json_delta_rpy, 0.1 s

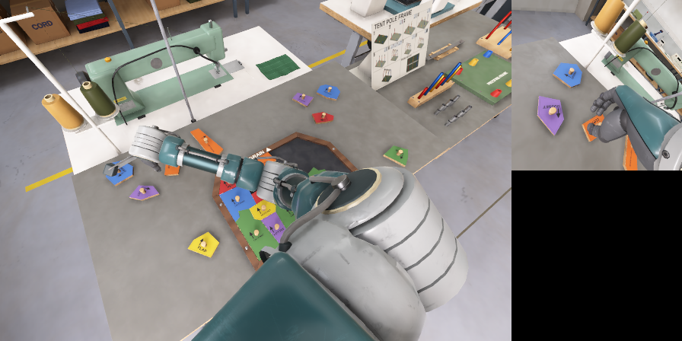R 605 -84 81, -2 0 -100, 100 -4 -2, 22, tips 15 29 124, 24 65 126, 6 66 125, -10 40 66, -21 39 59. Base. Head -44 59. Camera 102 -50 697, 36 -36 -86, -70 -72 0

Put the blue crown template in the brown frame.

{"arm": {"position": {"x": 18.1, "y": 14.9, "z": -0.4}, "rotation": {"roll": 0.1, "pitch": 0.1, "yaw": 2.7}}}
